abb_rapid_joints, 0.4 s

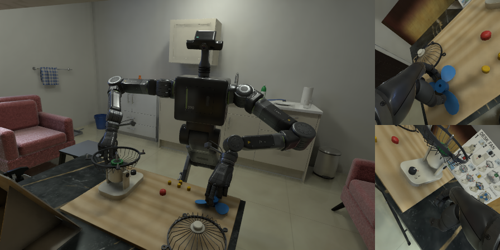R joints 97 94 -125 126 49 -31 34, 343 -360 809, 0 1 -100, 95 30 0, 38, tips 15 20 124, 23 73 125, 6 73 125, -10 40 66, -22 39 60. L joints 53 55 -76 122 29 -64 60, 425 173 793, 0 0 -100, -97 24 0, 50, tips 15 -14 125, 23 -79 125, 7 -80 126, -10 -41 66, -21 -39 60. Torso joints 273. Base. Camera 1086 239 1267, -92 -27 -28, -30 95 6
T_ROB_R: MoveAbsJ [96.7,94.4,-125.3,125.8,48.5,-30.9,33.6], vmax, fine, tool0;
T_ROB_R: g_MoveTo 37.5;
T_ROB_R: Set_thumb [15.2,20.4,124.2];
T_ROB_R: Set_index [23.4,73.1,125.1];
T_ROB_R: Set_middle [6.3,72.7,125.3];
T_ROB_R: Set_ring [-10.0,40.2,65.8];
T_ROB_R: Set_little [-21.7,39.4,59.8];
T_ROB_L: MoveAbsJ [52.6,54.7,-75.6,121.7,28.8,-63.8,60.1], vmax, fine, tool0;
T_ROB_L: g_MoveTo 50.2;
T_ROB_L: Set_thumb [14.9,-14.1,124.7];
T_ROB_L: Set_index [23.4,-78.9,125.0];
T_ROB_L: Set_middle [6.6,-79.8,125.7];
T_ROB_L: Set_ring [-9.5,-40.6,65.9];
T_ROB_L: Set_little [-21.2,-39.3,59.6];
Set_torso [272.7];
Set_base [0.0,0.0,0.0];

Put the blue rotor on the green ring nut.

T_ROB_R: g_MoveTo 37.7;
T_ROB_R: Set_thumb [15.3,20.2,124.2];
T_ROB_R: Set_middle [6.3,73.4,125.1];
T_ROB_R: Set_little [-21.5,39.5,59.8];
T_ROB_L: MoveAbsJ [52.1,54.4,-75.7,121.3,28.2,-63.5,60.2], vmax, fine, tool0;
T_ROB_L: g_MoveTo 44.0;
T_ROB_L: Set_thumb [14.8,-19.0,124.8];
T_ROB_L: Set_index [23.4,-73.9,126.0];
T_ROB_L: Set_middle [6.6,-73.7,125.7];
T_ROB_L: Set_ring [-9.6,-40.7,65.9];
T_ROB_L: Set_little [-20.9,-38.7,58.8];
Set_base [0.0,-0.1,0.0];
